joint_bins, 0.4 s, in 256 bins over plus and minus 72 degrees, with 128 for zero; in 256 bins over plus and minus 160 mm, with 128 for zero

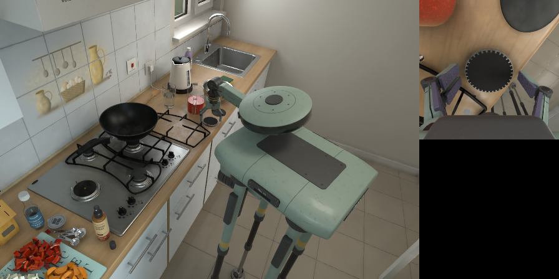R joints 80 102 -80 88 -78 101 -128, 674 -312 936, 0 0 -100, -67 -74 0, 106. Torso joints 606. Base. Camera -252 750 1934, 50 -59 -63, -70 -71 10

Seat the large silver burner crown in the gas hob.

129 126 126 130 126 126 128 225 128 128 128 128
